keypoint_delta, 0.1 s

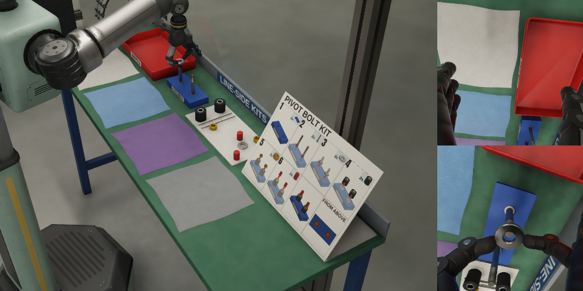R -142 1107 1814, 0 100 1, 61 0 79, 29, tips 0 -25 129, 23 90 139, 0 22 130, -23 88 141. L -398 1003 2024, 0 100 -1, 85 1 52, 126, tips 0 76 145, 23 -74 147, 0 -74 147, -23 -74 147. Base. Camera 1224, 0 64 77, 100 0 0

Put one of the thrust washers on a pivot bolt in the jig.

R500501500510501512492501488t500503499i500501500m500495498r500500500 L500500500500500500500500500
